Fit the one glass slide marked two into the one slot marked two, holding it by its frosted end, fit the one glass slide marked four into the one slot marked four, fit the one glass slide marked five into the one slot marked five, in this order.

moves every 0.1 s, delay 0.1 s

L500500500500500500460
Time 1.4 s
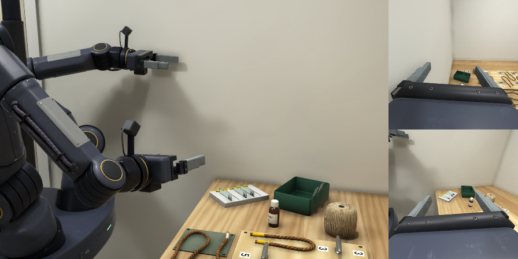C512 R492563464555507583583487446110e407503428 L483518572598507480479510403110e351527569

L501503496501501501460
L503509489502503502460
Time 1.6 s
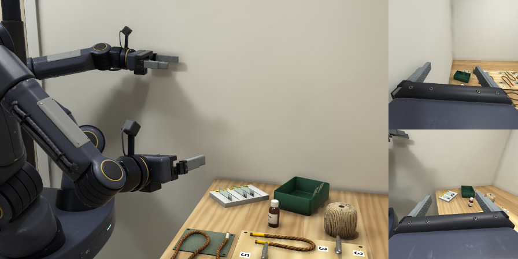C512 R492563464555507583583487446110e407503428 L483518572598507480479511403110e351527569

L506517478503506503500
L509524467504510504460
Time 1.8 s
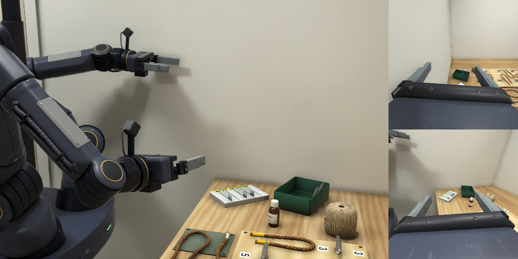C512 R492563464555507583583487446110e407503428 L485521567597510476475512404094e351527571

R500499501 L511530460506512506460
L512533456507513507460
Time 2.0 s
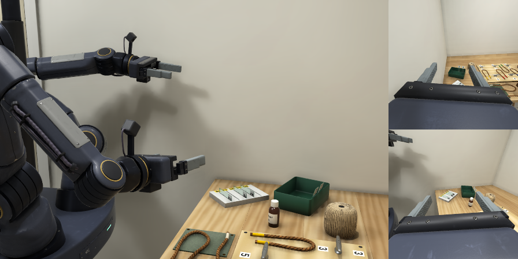C512 R492563464555507583583487446110e407503428 L486526560594513470468514406073e353526573

L513533455507513507460
L513532455506514507463
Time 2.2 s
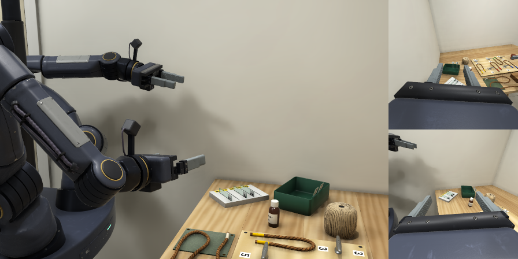C512 R492563464555507583583487446110e407503428 L490535549589522461457518412037e360520581

L513532455506514507500
L513531456506513508500
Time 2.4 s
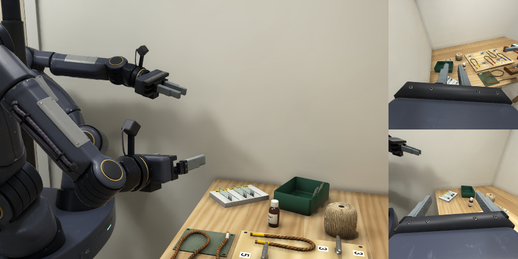C512 R492563464556507583583487446110e407503428 L492540542585527455449519416016e364517584

L513529458505512508500
L511524463504511507500
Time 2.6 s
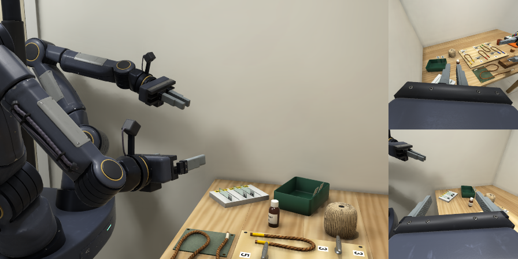C512 R492563464556507583583487446110e407503428 L495546532579534448441519422014e374512588

L508518472503509505500
L505511483502506503500
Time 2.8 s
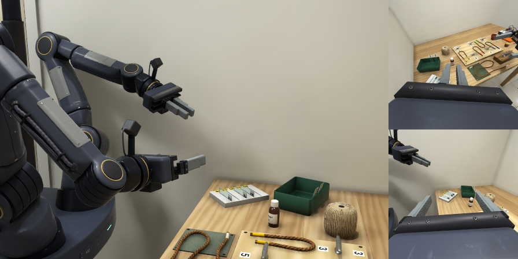C512 R492563464556507583583487446110e407503428 L498552524572540443433518428014e389506591

L502505492
L500501497500501501500
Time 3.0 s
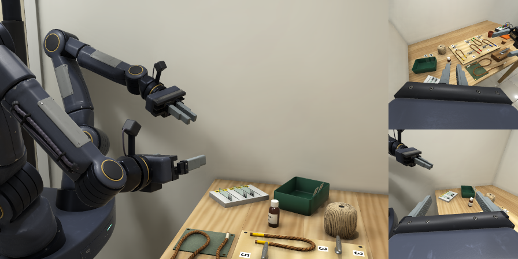C512 R492563464555507583583487446110e407503428 L499554521570541442431518430014e392505591

hold
hold
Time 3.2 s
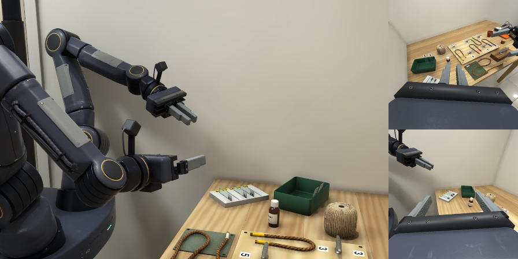C512 R492563464555507583583487446110e407503428 L498554521570541441431517430014e392505591

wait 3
L499499501
hold
hold
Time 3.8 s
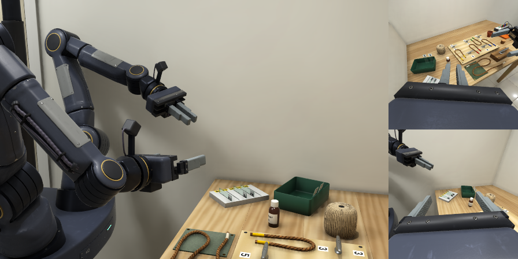C512 R492563464555507583583487446110e407503428 L498554521570541441431517430014e392505591

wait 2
L501502500500501501500
L505506500499502503500
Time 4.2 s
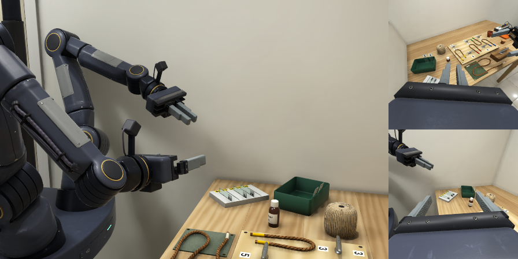C512 R492563464555507583583487446110e407503428 L499554521569542441430517430014e393505591

L509511500499504505500
L512516500499505507500
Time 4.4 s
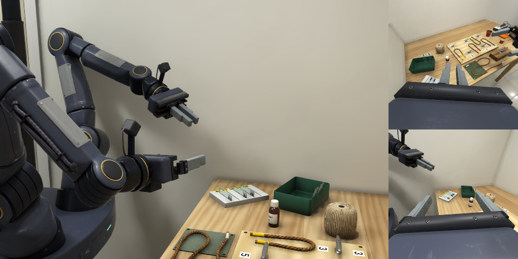C512 R492563464555507583583487446110e407503428 L501556521566544439428514432014e397504592

L516521499499506509500
L519527499499507510500
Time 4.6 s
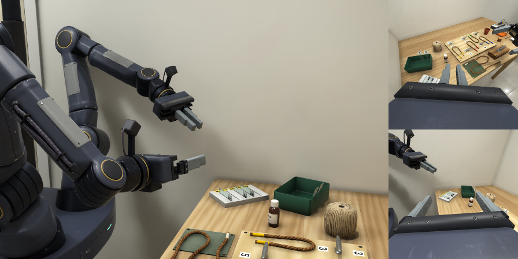C512 R492563464555507583583487446110e407503428 L504560521561547436424509435014e404502592

L521532499499507510500
L522535499500507509500
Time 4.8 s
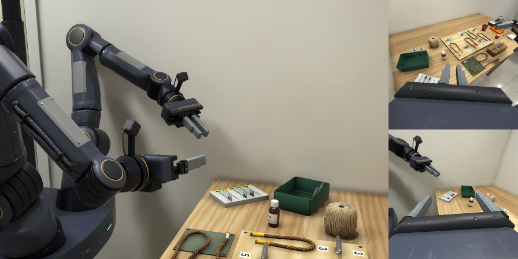C512 R492563464556507583583487446110e407503428 L508567521553551433421502439014e415501591

L522538500501507508500e553499486
L521540501502507507500e551501481
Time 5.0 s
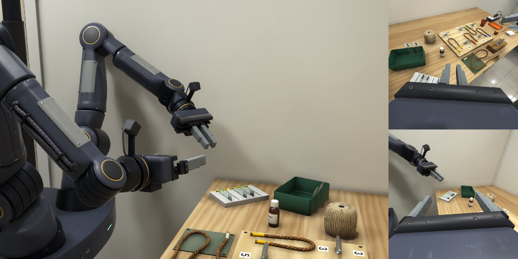C512 R492563464556507583583487446110e407503428 L514575521546555430418498443014e426501588

L519540501503507505500e549503476
L518538504503506503500e545505474
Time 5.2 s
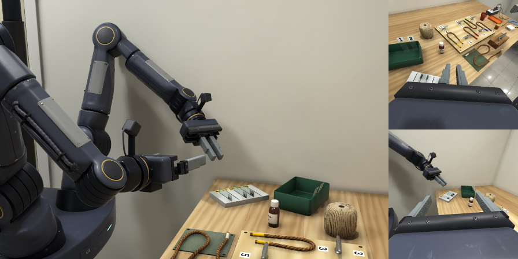C512 R492563464556507583583487446110e407503429 L517582520541557429415496447014e432501586

L516535505504506501500e540506473
L515532505505505500500e535508473
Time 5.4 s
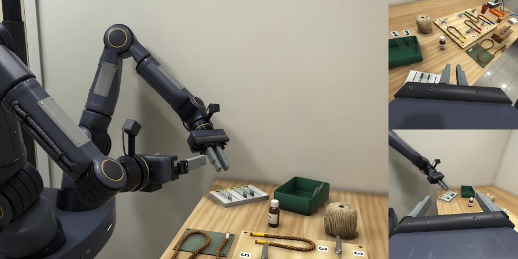C512 R492563464556507583583487446110e406503429 L521590521537559429413495451014e441502580

L513527505505505499500e529508475
L510521505504504499500e522507479
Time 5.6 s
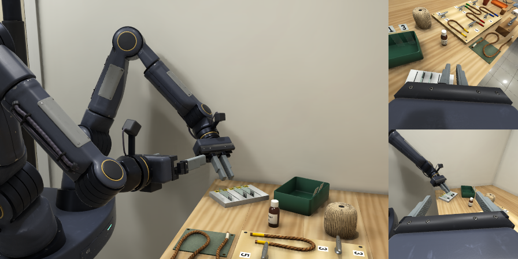C512 R492563464556507583583487446110e406503429 L525598522534563430411498455014e452504572

L506513504503502499500e514505485
L503508503502501499500e508503490
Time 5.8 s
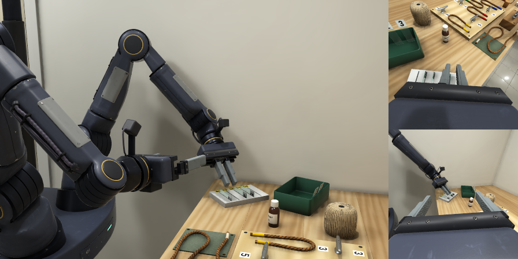C512 R492563464556507583583487446110e406503429 L526601523533564430410499457014e454505570

hold
hold
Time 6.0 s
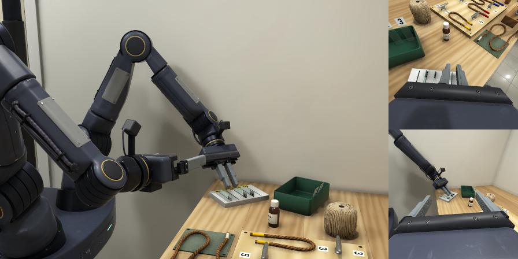C512 R492563464555507583583487446110e406503429 L527602524533564431410500457014e455505568

hold
L499505500
L499510501
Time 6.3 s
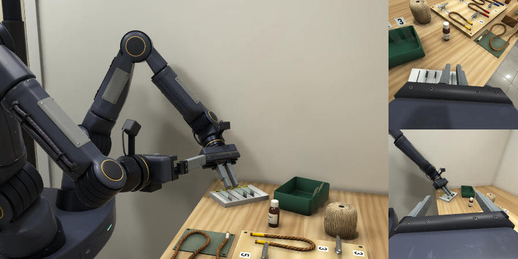C512 R492563464555507583583487446110e406503429 L527602524533564431410500457014e456506567

L500513501500501500500
L500513500
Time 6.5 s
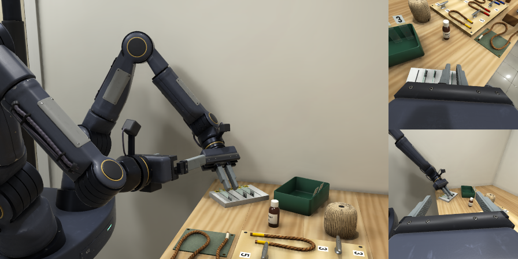C512 R492563464555507583583487446110e407503429 L527605524533564431410500457014e458507567

L500512500
L499510501
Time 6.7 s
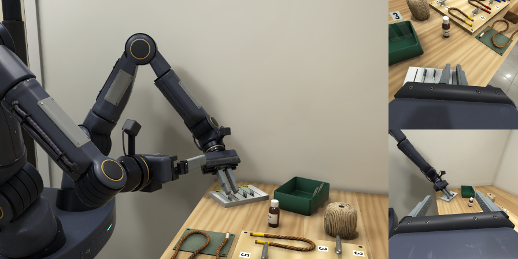C512 R492563464555507583583487446110e407503429 L527607524532564431409500458014e460508567

L499506501
L499504501
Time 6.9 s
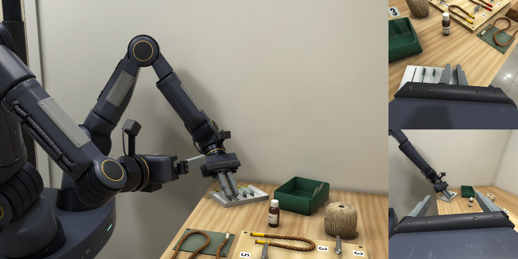C512 R492563464555507583583487446110e406503429 L527610524532564431409500458014e462509567

hold
hold
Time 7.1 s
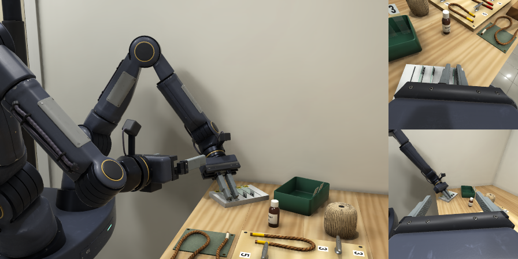C512 R492563464555507583583487446110e406503429 L527610524532564431409500458014e462509567

L499499500500500500486
hold
hold
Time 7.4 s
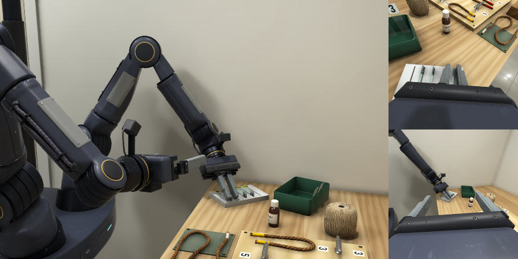C512 R492563464555507583583487446110e406503429 L527611524532564431409500458014e462509567

hold
hold
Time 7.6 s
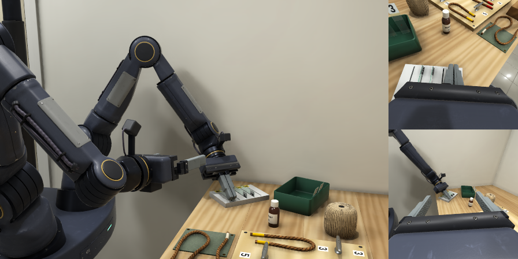C512 R492563464555507583583487446110e406503429 L527611524532564431409500458000e462509567

hold
hold
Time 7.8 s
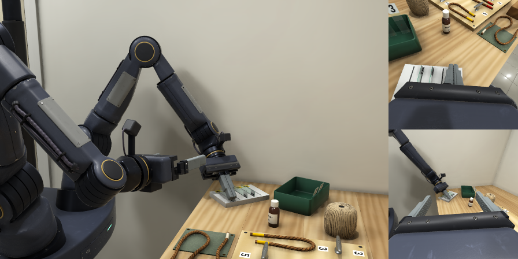C512 R492563464555507583583487446110e406503429 L527611524532564431409500458000e462509567

hold
hold
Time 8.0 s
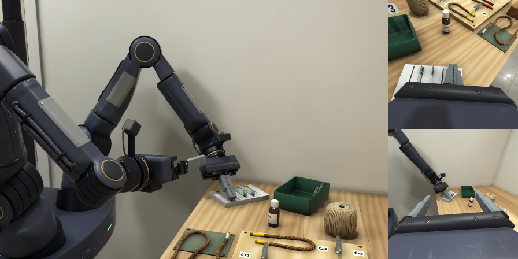C512 R492563464555507583583487446110e407503429 L527611524532564431409500458000e462509567

hold
hold
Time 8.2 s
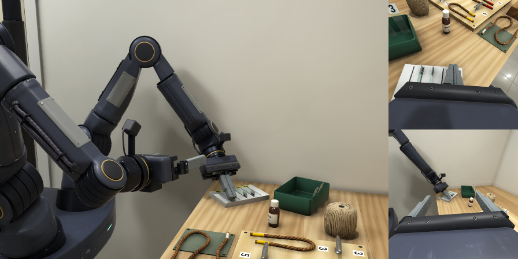C512 R492563464555507583583487446110e407503429 L527611524532564431409500458000e462509567

hold
hold
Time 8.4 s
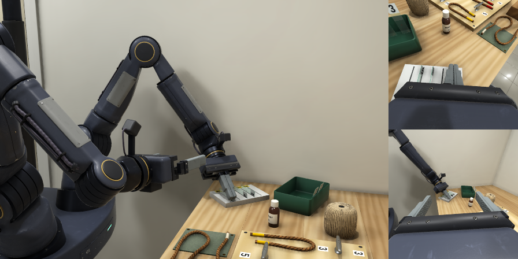C512 R492563464555507583583487446110e407503429 L527611524532564431409500458000e462509567

L500498500
L500496500
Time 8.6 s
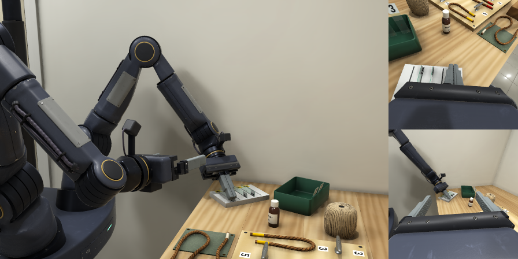C512 R492563464555507583583487446110e407503429 L527611524532564431409500458000e462509567

L499492501
L499490501
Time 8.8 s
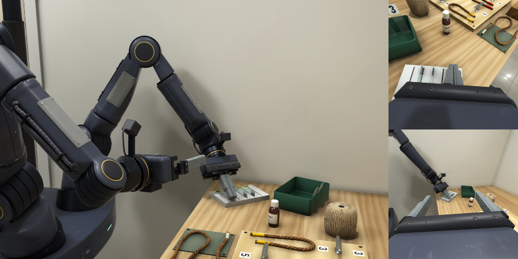C512 R492563464555507583583487446110e407503429 L527610524532564431409500458000e461509567

L499490501
L501491501
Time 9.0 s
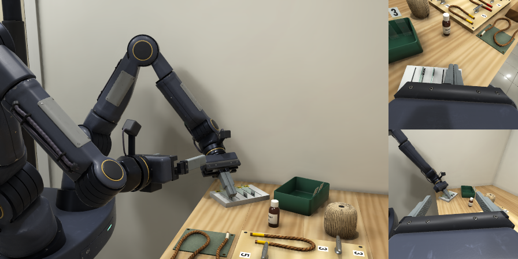C512 R492563464555507583583487446110e407503429 L527607524532564431409500458000e460508567

L505493503
L509495505
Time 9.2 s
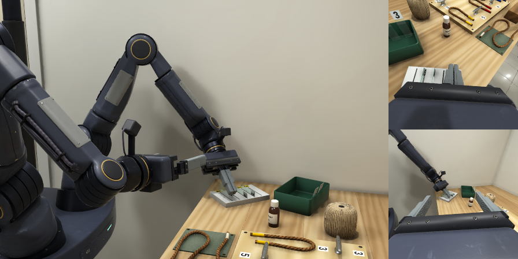C512 R492563464555507583583487446110e407503429 L528606524532564431409500458001e459507567

L511499506
L511502506500499500500
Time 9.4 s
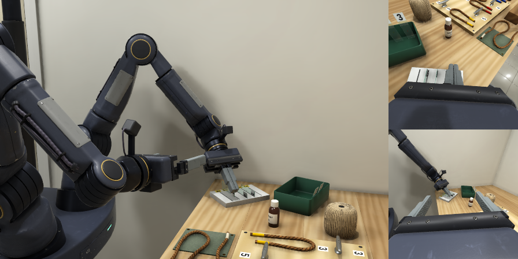C512 R492563464555507583583487446110e407503429 L529605525532564431409500458000e460508567

L507504504
L502504502
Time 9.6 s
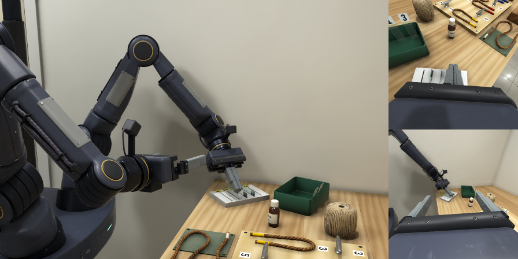C512 R492563464555507583583487446110e407503429 L532606526532565431409500458000e461509567

L500502501
hold
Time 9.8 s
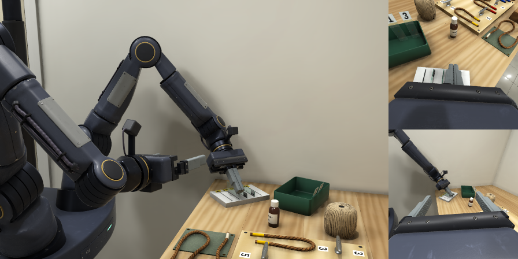C512 R492563464555507583583487446110e406503429 L533607527532565431410500457000e463510567

hold
hold
L499500500
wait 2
